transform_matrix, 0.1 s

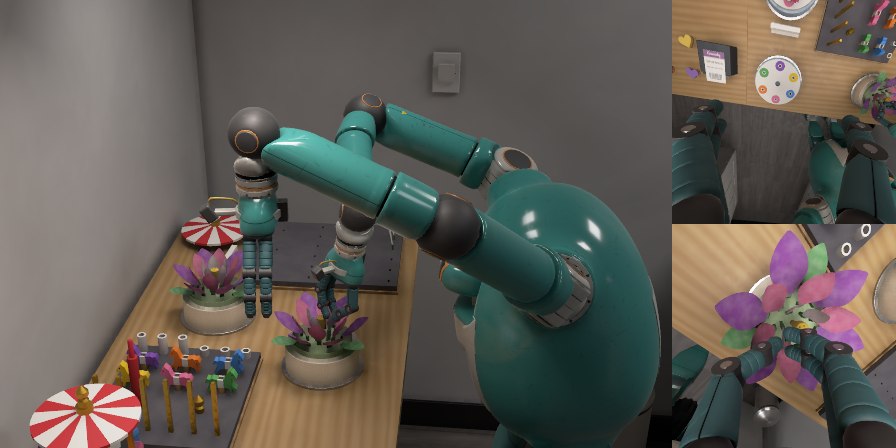R 397 -24 139, 22 -7 -97, 68 -71 20, 0, tips 0 -10 145, 12 7 147, -12 8 147. L 489 374 440, 0 1 -100, 0 -100 -1, 126, tips 0 75 145, 12 -74 147, -12 -74 147. Base. Camera 344 1600 1148, 2 -89 -45, -100 -2 -2
right matrix: 0.703 0.678 0.215 0.397 0.703 -0.707 -0.070 -0.024 0.105 0.201 -0.974 0.139; gripper: 0.000; thumb: 0.000 -0.010 0.145; index: 0.012 0.007 0.147; middle: -0.012 0.008 0.147
left matrix: 1.000 0.000 -0.004 0.489 0.000 -1.000 0.010 0.374 -0.004 -0.010 -1.000 0.440; gripper: 0.126; thumb: 0.000 0.075 0.145; index: 0.012 -0.074 0.147; middle: -0.012 -0.074 0.147
base: 0.000 0.000 0.000

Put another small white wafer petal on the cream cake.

right matrix: 0.704 0.696 0.137 0.403 0.709 -0.696 -0.107 -0.020 0.021 0.173 -0.985 0.134; thumb: 0.000 -0.005 0.143; index: 0.012 0.004 0.146; middle: -0.012 0.004 0.145
left matrix: 1.000 -0.001 -0.004 0.489 -0.001 -1.000 0.009 0.375 -0.004 -0.009 -1.000 0.440
